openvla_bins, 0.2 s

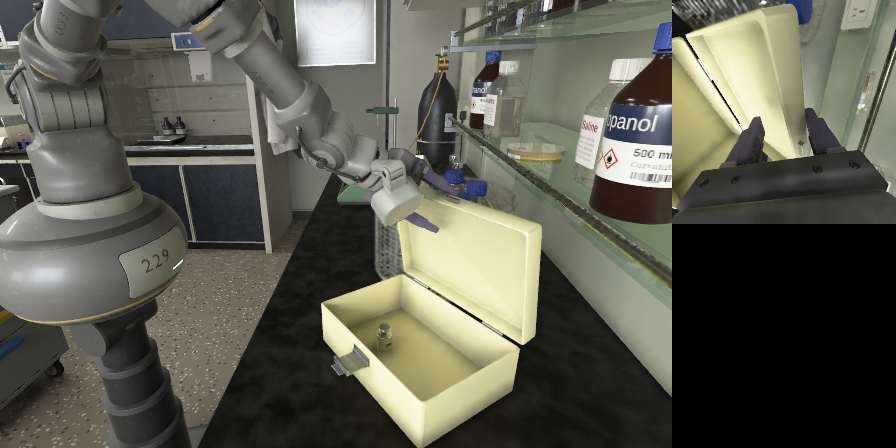R 174 -27 643, 83 43 36, 47 -88 -4, 58. Camera 489, -4 -93 -37

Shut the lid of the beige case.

97 142 114 126 127 131 157
